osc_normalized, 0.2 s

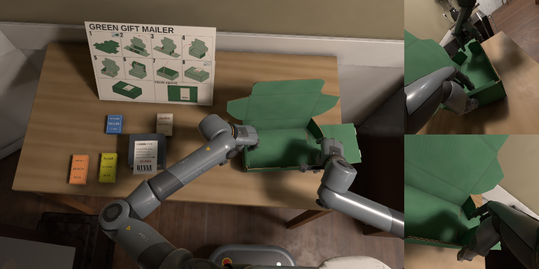R 476 -152 76, 3 0 -100, 96 -27 3, 56, tips 17 -2 124, 28 97 126, 6 44 75, -13 40 67. L 505 89 62, 0 -1 -100, -28 96 -1, 2, tips 17 -34 123, 25 -60 124, 6 -44 65, -13 -42 58. Base. Camera 124 204 1213, 35 2 -94, 3 -100 -2

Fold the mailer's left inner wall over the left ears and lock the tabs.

[0.046, -0.055, 0.113, -0.001, 0.008, 0.041, 0.08, 0.002, 0.111, 0.013, -0.005, -0.046, 0.022, 0.000, 0.000, -0.007, 0.000, 0.000, -0.007, 0.000, 0.000, 0.000, 0.000, 0.000, 0.000, 1.00, 0.000, 0.000, 0.000, 0.000, 0.000, 0.000, 0.000, 0.000, 0.000, 0.000, 0.000, 0.000, 0.000, 0.000, 0.000]
